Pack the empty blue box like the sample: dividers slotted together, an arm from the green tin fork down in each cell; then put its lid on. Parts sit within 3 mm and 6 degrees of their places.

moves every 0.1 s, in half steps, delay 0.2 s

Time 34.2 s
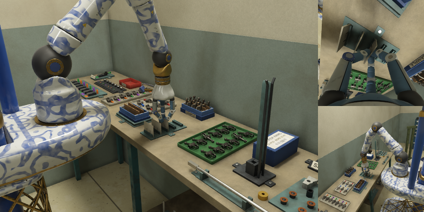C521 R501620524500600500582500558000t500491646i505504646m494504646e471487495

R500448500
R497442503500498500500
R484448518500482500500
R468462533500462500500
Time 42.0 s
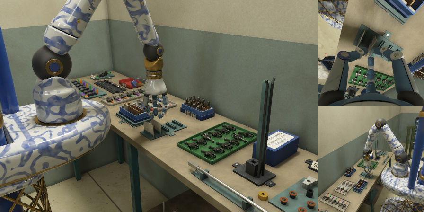C521 R493612518500600500582500557019t500483647i515509647m485509647e463480490

R500516500
R500532500500498500500
R500536500
R500528500
R499516499
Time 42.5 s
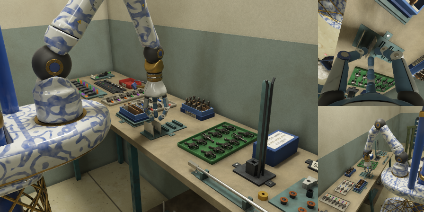C521 R493617519500600500582500558019t500483647i515509647m485509647e466483492

hold
hold
R500500500
Rt500503500i497498500m503499500
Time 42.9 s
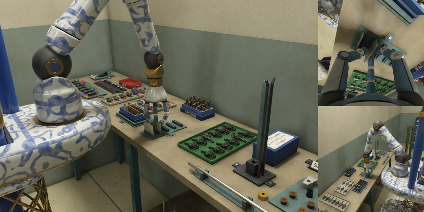C521 R493620518500600500582500558019t500483647i515509647m485509647e468484493

Rt500505500i495497500m505497500
Rt500505500
Rt500505500i495497500m505497500
Rt500505500i495497500m505497500
Rt500505500i495497500m505497500
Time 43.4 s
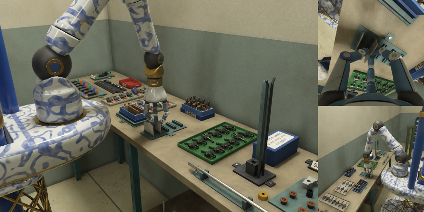C521 R493620518500600500582500558010t500487647i511507647m489506647e468484493

Rt500500499i495497499m501499499
Rt500505497i494496496m506496496
Rt500514492i485490489m516490489
Rt500521488i478486482m524486482
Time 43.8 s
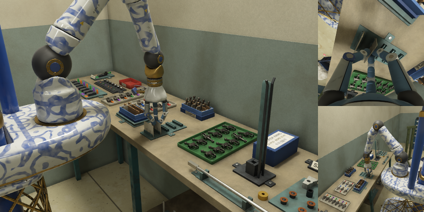C521 R493620518500600500582500558004t500489647i507505648m492505647e468484493

Rt500522486i477485480m524485480
Ri477485481m523485481
Rt500521487
hold
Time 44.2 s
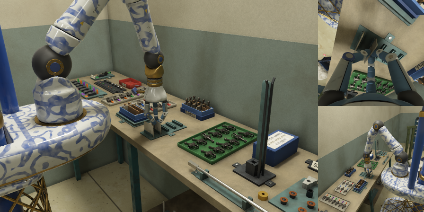C521 R493620518500600500582500558000t500491646i505504646m495504646e468484493

Ri478485482
R500496500
R500482500
R500466500
R500450500
R499442501500496500500
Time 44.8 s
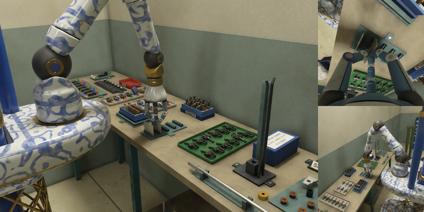C521 R493617519500600500582500558000t500491646i505504646m495504646e465482492

R491448516500482500500m522484482
R479462532499464501500
R471480547499448501500
R466492553500440500500
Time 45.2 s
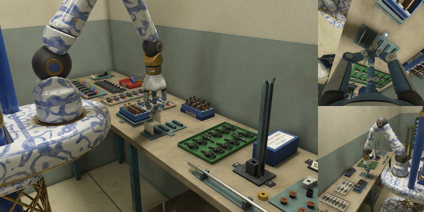C521 R492606521500600500576500565000t500491646i505504646m494504646e459476488

R463498555500436500500
R462500557500434500500i479484482
R462500557500434500500
R463498555501436501500
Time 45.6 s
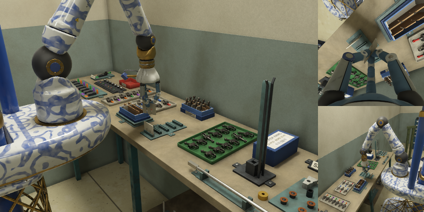C521 R484605532500600499541500591000t500491646i505504646m494504646e458477492

R463498555501436501500m521483482
R463498555500436500500
R463498555500438500500
R464498554500440500500
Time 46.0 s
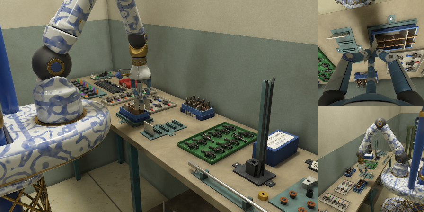C521 R476604544501600500494500600000t500491646i505504646m494504646e458479496

R470500545501446499500
R473502538503456500500
R481504526501470501500
R489508517500480500500
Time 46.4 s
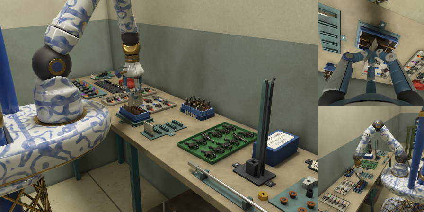C521 R469604554501600500454501589000t500491646i505504646m494504646e459482500

R495508509
Ri480483482m520483482
hold
hold
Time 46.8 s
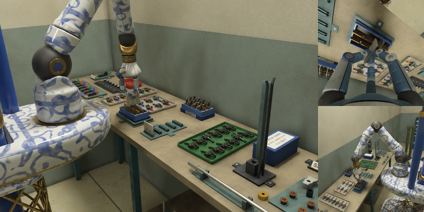C521 R466606557501600500443501582000t500491646i505504646m494504646e460483502

hold
R501502499497498500500
R501506501494498500500
R501512501
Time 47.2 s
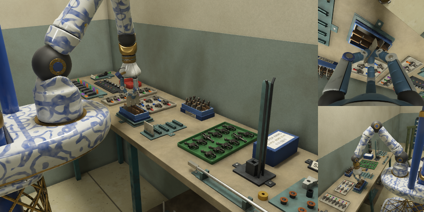C521 R466606557501600499443501582000t500491646i505504646m494504646e460483503

R501516501497500500500
R500520500
R500524500
R499524499
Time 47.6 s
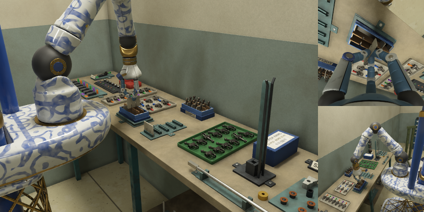C521 R467609557501600497442503582000t500491646i505504646m494504646e461486505

R499524499
R500522500
R500520500t500522486i481483483m519482483
hold
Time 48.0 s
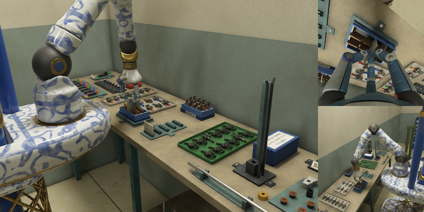C521 R467614557501600497442503582000t500491646i505504646m494504646e462488508

hold
R500500500
hold
Rt500517490i485488488m516488488
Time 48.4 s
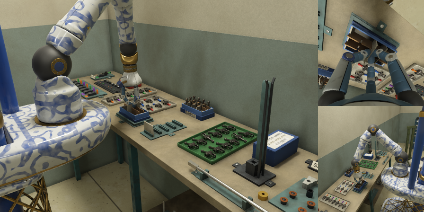C521 R467616557501600497443503582000t500491646i505504646m494503646e463489509

Rt500506497i495495497m505495497
R500498500t500499500i501500500m499500500
Rt500499500i501501500m499501500
Rt500499499i502501499m498501499
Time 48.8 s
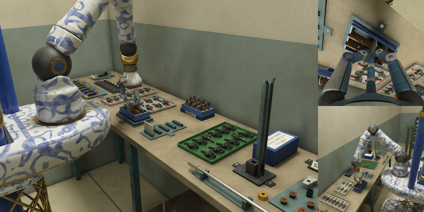C521 R467616557501600497443503582001t500489647i506504646m494504646e463489509

Rt500499499
Rt500495499i506503500m494503500
Rt500493500i507504501m493503501
Rt500495500i509504501m492504501
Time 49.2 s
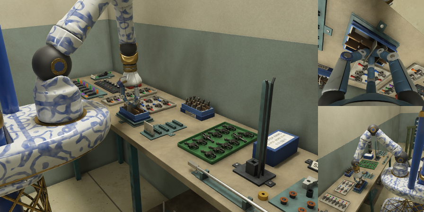C521 R467616557501600497443503582006t500487646i508505645m492505645e463489509

Ri509504502m492504502
Rm492504502
R499502501t500501500i506503502
R497500503i505503502m494503502
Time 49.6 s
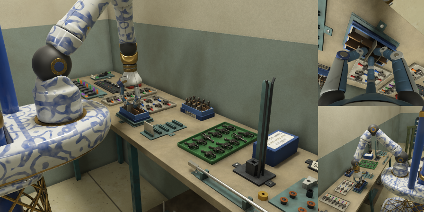C521 R467615557501600497443503582018t500482646i515508645m486508645e463489509

hold
Ri500500501m496502503
R500502500i497498500m497502503
Ri496498499
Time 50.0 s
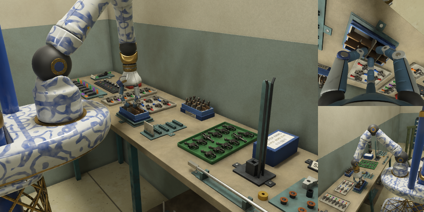C521 R466615558501600497443503582023t500483646i519511647m483509646e462489509

R500500500m498502502
R503490494500504500500
R506478487500512500500
R511478473500526500500m501500499
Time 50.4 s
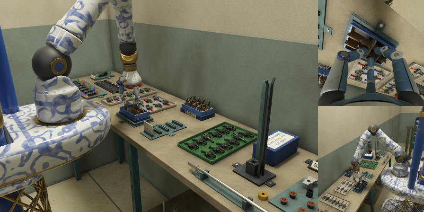C521 R466614558501600497443503582021t500483646i516509647m482510648e462488508

R517486461501540499500m503499498
R522494449501552499500e496480472
R524498441501560499500m502499499
R527500438500562500500m501499500
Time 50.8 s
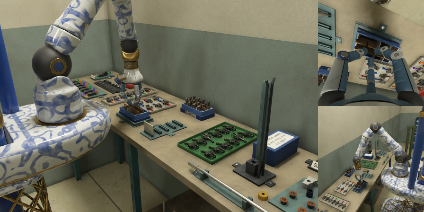C521 R470611550501600498467502595020t500483646i516509646m484510647e460484503

R526500439500564500500
R524500438501564499500
R525498437501564499500
R525498437500562500500
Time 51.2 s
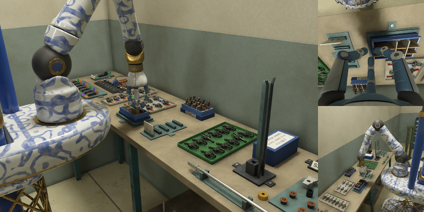C521 R476611537501600499514501599019t500483646i516509646m485509647e459480497

R527500438500562500500
R526500439500562500500
R524498441500560500500
R520500448500552500500
